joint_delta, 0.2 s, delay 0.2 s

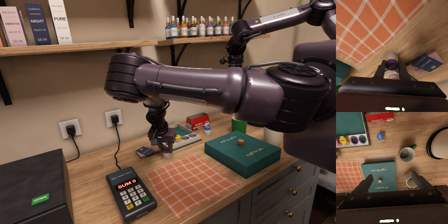R joints 136 24 -127 94 -73 40 153, 508 -142 255, 0 0 -100, 0 -100 0, 110. L joints 105 48 -126 93 -45 10 88, 570 218 44, 22 -26 -94, 76 65 0, 34. Torso joints 789. Base. Camera -105 563 478, 83 -45 -32, -50 -86 -8

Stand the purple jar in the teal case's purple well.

R500501500501500500500500 L543500529513445523517493 B500500500
